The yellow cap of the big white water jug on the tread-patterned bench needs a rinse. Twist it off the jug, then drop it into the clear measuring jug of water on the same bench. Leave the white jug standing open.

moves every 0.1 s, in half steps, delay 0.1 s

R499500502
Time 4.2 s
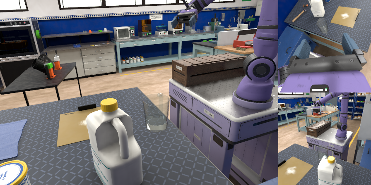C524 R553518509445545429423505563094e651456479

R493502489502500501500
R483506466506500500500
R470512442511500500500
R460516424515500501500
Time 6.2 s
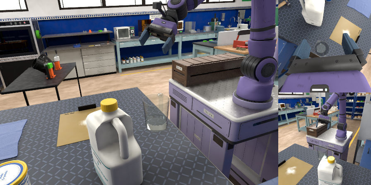C524 R507532423443565450421474555094e629457473

R453514408510498502500
R451514412511498498500
R454516411514498497500
R453518413515498493500
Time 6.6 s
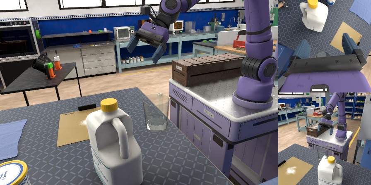C524 R496536402445570455420470552094e614461465

R457520414517498487500
R456524416521498484500
R457526414521498482500
R458530417520498480500
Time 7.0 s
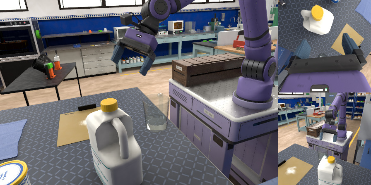C524 R485542382453581465416471546094e601469447

R462532424520498480500
R468530437518498481500
R477524451514500484500e444564454
R484520469509500488500e458550470
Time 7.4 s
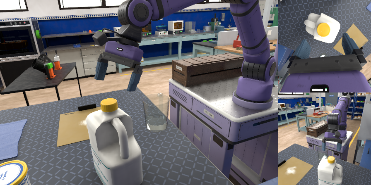C524 R477549366467592478411478541094e586485429

R491512484505500493500
hold
hold
hold
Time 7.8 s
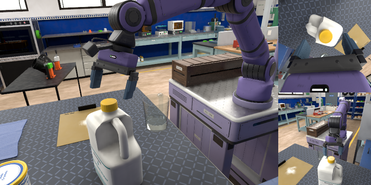C524 R476552362471594481411481540094e580492424

hold
hold
R502494507
hold
hold
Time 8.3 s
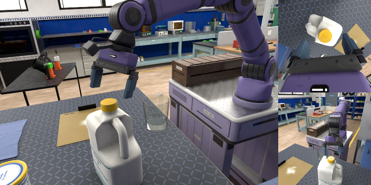C524 R476551363471594481411481540094e580492424

hold
R497502503505500493500
R493510502510500484500
R490520503514500480500
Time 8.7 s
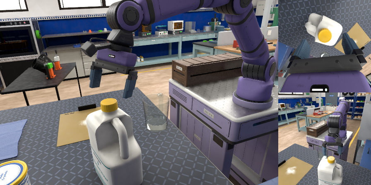C524 R475552363475595484410483540094e579493423

R493524502515500478484
R497530503515500476500
R499534504515500476477
R500528506511500483500
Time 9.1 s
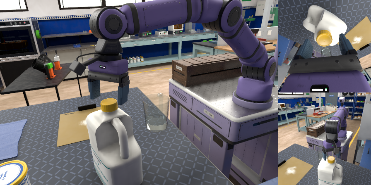C524 R474559363492600495408495539070e569507419

R502522505509500488500
R503508503505500493500
hold
hold
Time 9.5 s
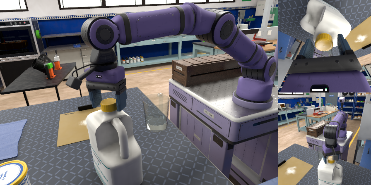C524 R474563363500600500408500539070e563516416

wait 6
R503500499500500500490
R503502497500500500460
R504500499500500500460
R503498503500500500460
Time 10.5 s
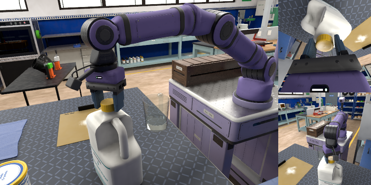C524 R474563362500600500408500539047e563517416

R503498503500500500490
R503500503500500500490
R503510503500500500490
R501522503
R501532503500500500500
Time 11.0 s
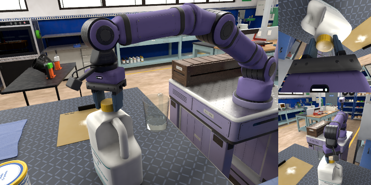C524 R474563362500600500408500539046e563517416

R501538503500498500500
R503540503500486500500
R503540503501472498500
R503540503501458496500
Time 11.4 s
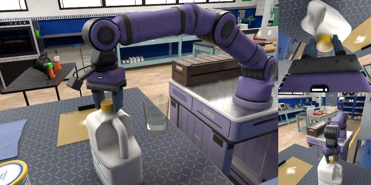C524 R474563362499600499407499536046e564516416

R501540503501450498500
R501540503501442498500
R501540503501440498500
R501540503503460499500
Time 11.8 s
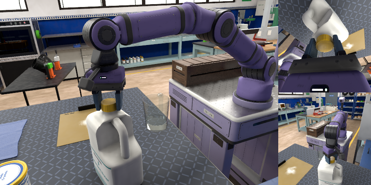C524 R474563362499600499400499502046e563516417

R501540503503484499500
hold
hold
R501528503501484498500
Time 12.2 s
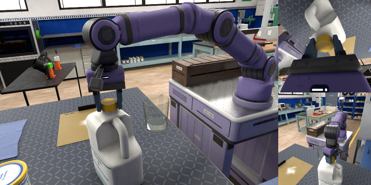C524 R474563362499600499401499484046e563516418

R501518503501464498500
R501514503503434499500
R501514503503406499500
R502514501500394500500
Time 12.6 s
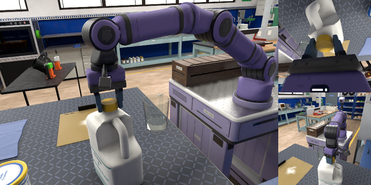C524 R474563362500600499409499458046e562516418

R502514501500392500500
R502514501500392500500e488504515
R502516501500392500500e488502515
R502516501500392500500e491502512
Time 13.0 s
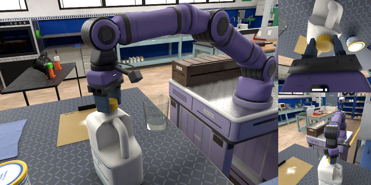C524 R474563362500600500467500406046e560516421

R502516501499392502500e491502512
R502516501499392502500
R502516501500392500500
R503516499500390500500
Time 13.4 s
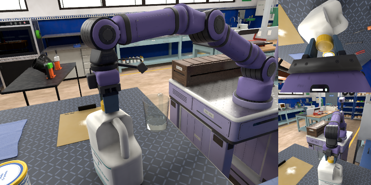C524 R474563363500600500545500411046e559517423

R503516499498390499500
R503516499498392499500
R503516499497392501500
R503516499498392499500
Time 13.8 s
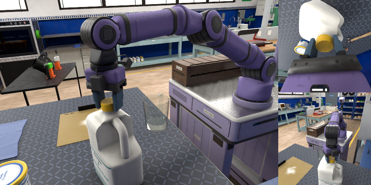C524 R474563363500600501596500473046e557517425

R504516499498392499500
R504516499498390499500
R503518499498392499500
R504518499498392499500
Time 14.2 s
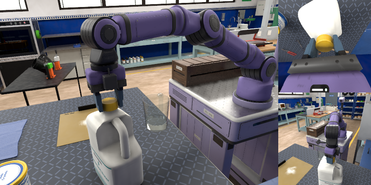C524 R474563363500600501586500551046e556518427

R504518499498392499500e487508519
R504518499498392499500
R504516499498396499500
R504506499498420499500
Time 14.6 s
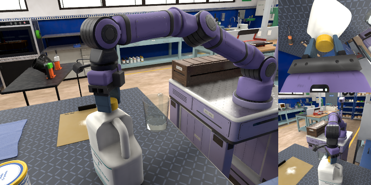C524 R474563363499600501523499597046e554519429

R504494499498450499500
R504480499498476499500
R501466503498492499500
R501460503
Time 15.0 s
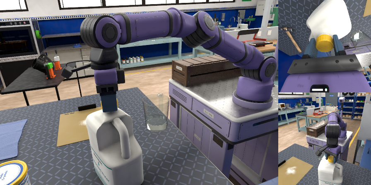C524 R474562362500600500482500598046e553519430

R503464503
R503476503
hold
hold
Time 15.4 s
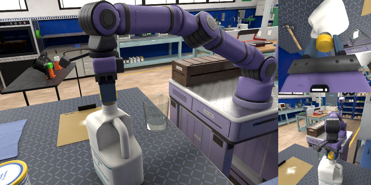C524 R474555362500600500481500598046e554520428

hold
R511484523499502508500
R520470544498502518500
R529462562496504524500
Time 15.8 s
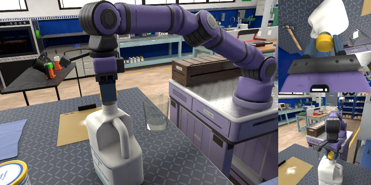C524 R474554363498600500481500598046e555515431

R535468568497504526500
R541470581496506528500
R545474587496506528500e582398585
R546484589496504528500e586412574
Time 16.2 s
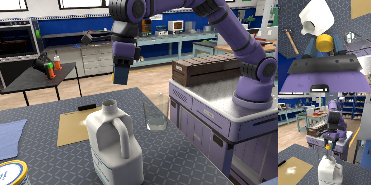C524 R481547378477597498485499599046e568489451

R546492589496504528500e594420562
R546500589496506528500e595432548
R546508589496506528500
R545516587498504529500
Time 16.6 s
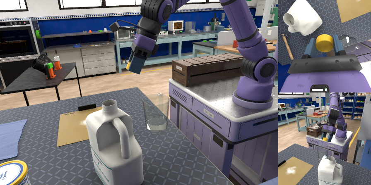C524 R491545397456590496489499599046e589471465

R545524587498504529500
R540532578496506528500
R531536567497506526500
R528540557497504520500
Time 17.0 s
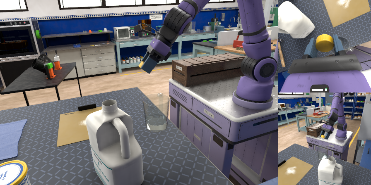C524 R500551415437578496492499600046e608462468

R528546551497502514500
R526552546498502510500
R523564542
R520578537
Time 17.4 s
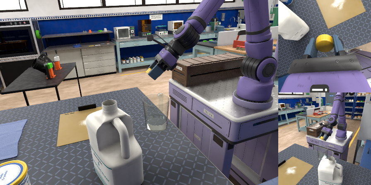C524 R506561426428569496494500600046e614461466

R517580530
R510572519
R505556510
R502540505
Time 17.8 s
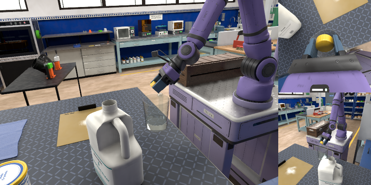C524 R509579432427569496495500600046e605464466

R501522503
R501508503
hold
hold
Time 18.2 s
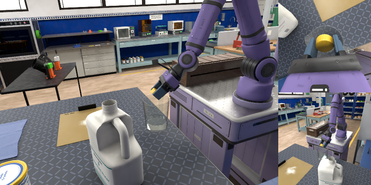C524 R510585432427569496494500600046e599466466

R501498503500500500524
hold
hold
hold
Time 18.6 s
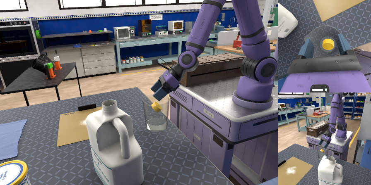C524 R509585432428569496494500600070e599466466

R501494503
R503478503
R506460502500500500524
R512438502
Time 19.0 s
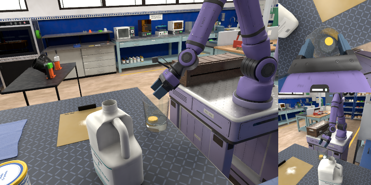C524 R510582432428569496495500600070e601465466

R518422502
R528416504
R535422504
R535436504
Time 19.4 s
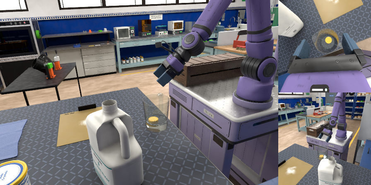C524 R514566433428569496494500600094e617460466

R531452503
R518476502
R505492504
hold
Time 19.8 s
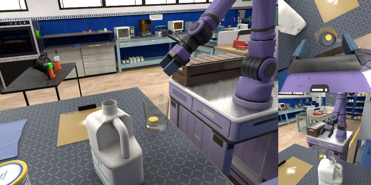C524 R520557433428569496494500600094e629457469

R501498503499500502500
hold
hold
hold
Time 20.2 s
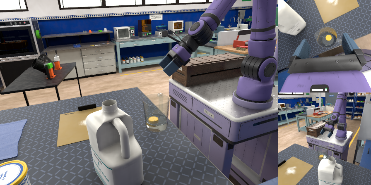C524 R520557433427568496494500600094e630457469

hold
hold
hold
hold
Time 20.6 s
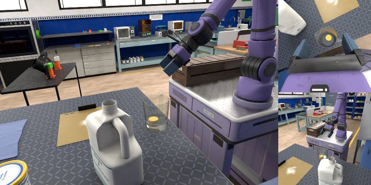C524 R520557433427568496494500600094e630457469

hold
hold
hold
hold
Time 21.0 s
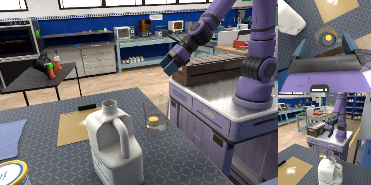C524 R520557433427568496494500600094e630457469

hold
hold
hold
hold
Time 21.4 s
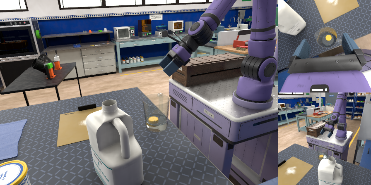C524 R520557433427568496494500600094e630457469

done
